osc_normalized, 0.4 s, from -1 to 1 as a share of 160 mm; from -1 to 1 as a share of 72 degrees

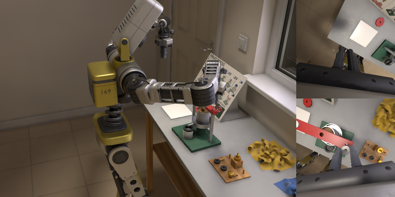R 440 -177 272, 21 18 -96, 63 -77 -1, 22. L 370 335 322, 0 0 -100, 33 -94 0, 12. Base. Camera -305 -1435 1074, 27 83 -48, 95 -31 -1

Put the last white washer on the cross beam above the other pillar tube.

[0.014, 0.005, -0.025, 0.006, 0.000, 0.002, 0.66, 0.000, 0.000, 0.000, 0.000, 0.000, 0.000, 0.77, 0.000, 0.000, 0.000]
